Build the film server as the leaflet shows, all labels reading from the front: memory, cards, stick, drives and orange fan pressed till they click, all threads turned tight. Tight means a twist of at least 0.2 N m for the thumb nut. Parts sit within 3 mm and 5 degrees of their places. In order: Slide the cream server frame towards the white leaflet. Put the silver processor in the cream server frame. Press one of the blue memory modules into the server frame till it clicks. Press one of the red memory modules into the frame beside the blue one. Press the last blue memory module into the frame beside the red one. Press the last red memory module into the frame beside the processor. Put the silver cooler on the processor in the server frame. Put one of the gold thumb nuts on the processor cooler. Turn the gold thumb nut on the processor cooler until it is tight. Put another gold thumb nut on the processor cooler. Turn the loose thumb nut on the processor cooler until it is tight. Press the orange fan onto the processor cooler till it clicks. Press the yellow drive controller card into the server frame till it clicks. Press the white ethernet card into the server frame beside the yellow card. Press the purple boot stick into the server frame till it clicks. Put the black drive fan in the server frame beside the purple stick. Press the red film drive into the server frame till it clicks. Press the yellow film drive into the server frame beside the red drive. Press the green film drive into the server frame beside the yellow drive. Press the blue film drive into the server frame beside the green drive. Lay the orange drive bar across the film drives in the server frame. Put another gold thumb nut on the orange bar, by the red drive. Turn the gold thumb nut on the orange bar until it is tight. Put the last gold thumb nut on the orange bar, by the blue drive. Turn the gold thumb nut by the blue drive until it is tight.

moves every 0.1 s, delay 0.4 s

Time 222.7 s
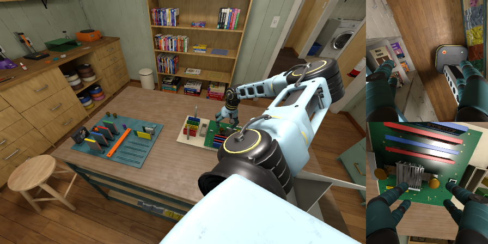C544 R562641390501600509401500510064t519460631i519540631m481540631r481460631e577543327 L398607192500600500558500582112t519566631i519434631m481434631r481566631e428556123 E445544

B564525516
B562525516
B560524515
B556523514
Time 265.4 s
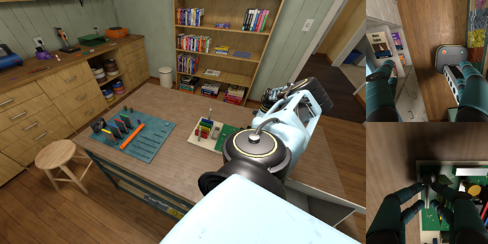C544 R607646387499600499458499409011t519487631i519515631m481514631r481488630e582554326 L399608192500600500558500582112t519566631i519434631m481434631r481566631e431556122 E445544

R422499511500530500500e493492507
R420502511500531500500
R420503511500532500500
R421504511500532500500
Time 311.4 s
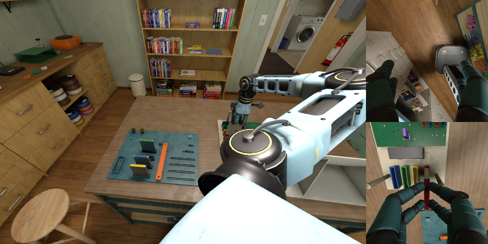C544 R571625379501600500489500401003t519490630i519509631m481509630r481490630e591541311 L399608192500600500558500582112t519566631i519434631m481434631r481566631e431556122 E445544

R501504500500498501500
R501506500
R501506500
R500506499
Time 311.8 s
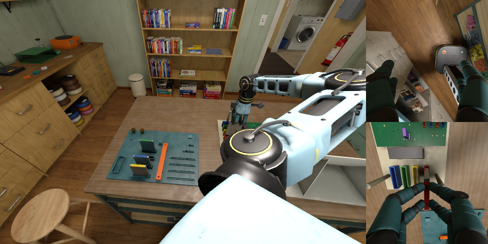C544 R571626379501600500490500401003t518490630i519509631m481509630r481490630e591541311 L399608192500600500558500582112t519566631i519434631m481434631r481566631e431556122 E445544

R500506499
R500506499
R500507499
R500507499
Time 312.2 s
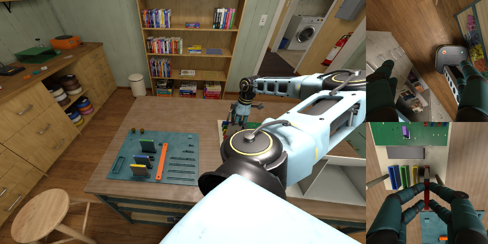C544 R572628379500600500491500400003t518490630i519509631m481509630r481490630e591542312 L399608192500600500558500582112t519566631i519434631m481434631r481566631e431556122 E445544

R500506499
R500506499
R500506499
R500506499
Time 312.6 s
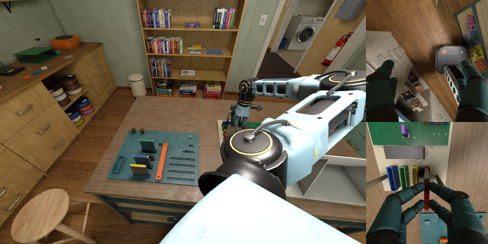C544 R572630379500600500491500400003t518490630i519509631m481509630r481490630e590542313 L399608192500600500558500582112t519566631i519434631m481434631r481566631e431556122 E445544

R500506499
R500506499
R500506499
R500506499
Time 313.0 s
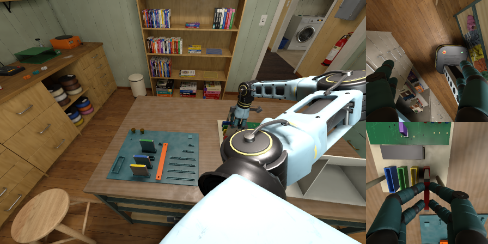C544 R572633379500600500491500400003t518490630i519509631m481509630r481490630e590543313 L399608192500600500558500582112t519566631i519434631m481434631r481566631e431556122 E445544

R500506500
R500506500
R500506499
R500506499
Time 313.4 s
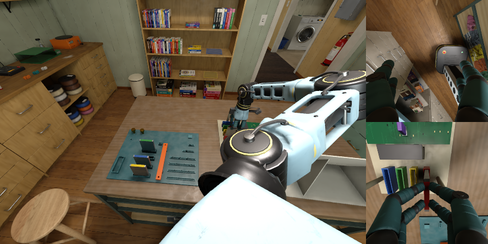C544 R572635379500600500491500400003t518490630i519509631m481509630r481490630e590543314 L399608192500600500558500582112t519566631i519434631m481434631r481566631e431556122 E445544

R500507499
R500509499
R500511499
R500513499499500500500
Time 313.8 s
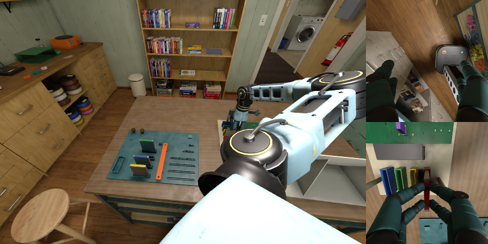C544 R572637379500600500491500400003t518490630i519509631m481509630r481490630e589544315 L399608192500600500558500582112t519566631i519434631m481434631r481566631e431556123 E445544

R501501501500500500500
R501501500499500500500
hold
R500501500
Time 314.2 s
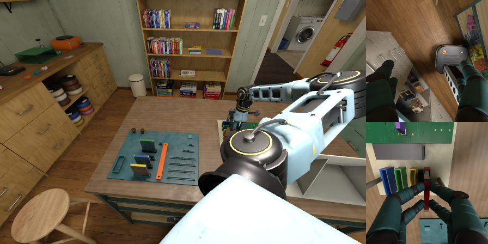C544 R572638380500600501491501400002t518490630i519509630m481508630r481490630e589544317 L399608192500600500558500582112t519566631i519434631m481434631r481566631e431557124 E445544

hold
hold
R500500500
hold
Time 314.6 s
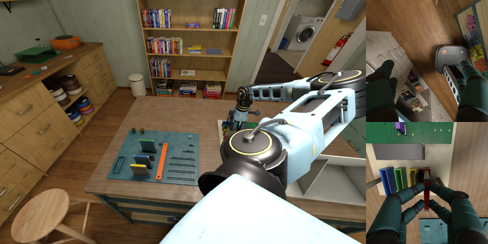C544 R572637379500600500491500400003t518490630i519509631m481509630r481490630e589544316 L399608192500600500558500582112t519566631i519434631m481434631r481566631e431557123 E445544

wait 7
Rt500515493i500476487m500477487r500522488
Rt500501499i500498499m500498499r500502499
Rt500498500i500502500m500502500r500498500
Rt500497500i500502500m500502500r500497500
hold
hold
R500493499t500501500r500501500
R500479499t500501500i500500499m500500499
